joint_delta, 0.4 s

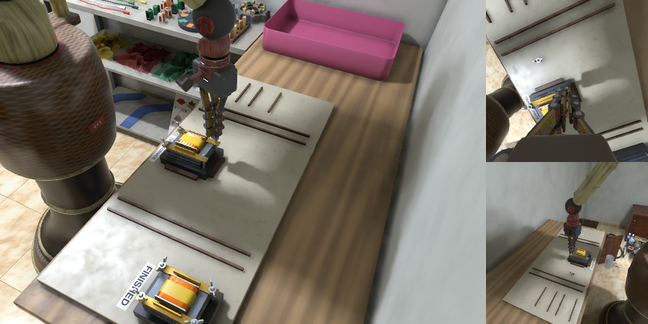R joints -4 15 38 93 0 34 -66, 562 40 116, 1 0 -100, 94 -34 1, 2. Torso joints 264. Base. Camera 875 -547 692, -26 64 -72, 91 41 4

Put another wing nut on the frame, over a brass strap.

R504500501500507499491498 B500500500
